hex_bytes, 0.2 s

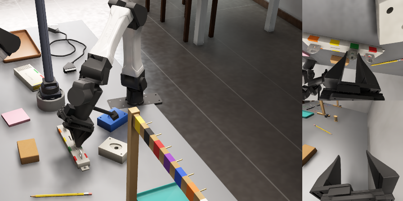R -539 910 1166, 49 38 -78, -71 -34 -61, 75. L -191 991 1266, -46 86 -22, 43 0 -90, 29. Camera 1031, 2 55 84, 100 -4 0

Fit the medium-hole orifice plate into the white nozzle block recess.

8008008008008008000007CE7F47958138167F69F8
